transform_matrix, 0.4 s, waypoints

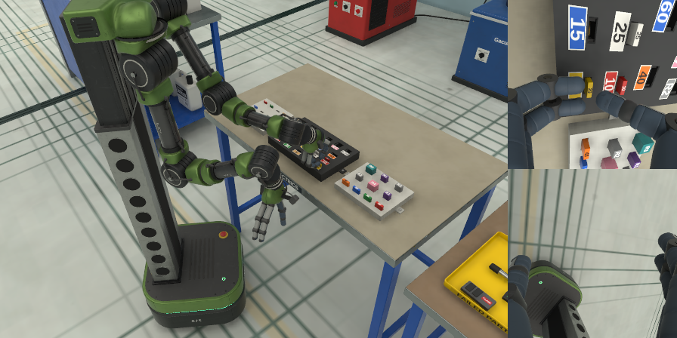R 379 -447 77, -14 -43 -89, -57 -70 43, 126, tips 0 -75 146, 12 74 147, -12 74 147. L 583 -128 53, 23 13 -96, 80 54 27, 9, tips 0 12 127, 12 -15 130, -12 -13 130. Base. Camera 344 -1299 1080, 0 75 -66, 100 -6 -7
right matrix: 0.812 -0.566 -0.144 0.379 -0.566 -0.701 -0.435 -0.447 0.145 0.434 -0.889 0.077; gripper: 0.126; thumb: 0.000 -0.075 0.146; index: 0.012 0.074 0.147; middle: -0.012 0.074 0.147
left matrix: -0.554 0.799 0.234 0.583 0.832 0.539 0.132 -0.128 -0.021 0.267 -0.963 0.053; gripper: 0.009; thumb: 0.000 0.012 0.127; index: 0.012 -0.015 0.130; middle: -0.012 -0.013 0.130
base: 0.000 0.000 0.000

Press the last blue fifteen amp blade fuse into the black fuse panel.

right matrix: 0.812 -0.566 -0.144 0.378 -0.566 -0.700 -0.436 -0.446 0.146 0.435 -0.889 0.077
left matrix: -0.555 0.823 0.122 0.516 0.832 0.551 0.073 0.012 -0.007 0.142 -0.990 0.062; gripper: 0.013; thumb: 0.000 0.016 0.129; index: 0.012 -0.015 0.131; middle: -0.012 -0.015 0.130
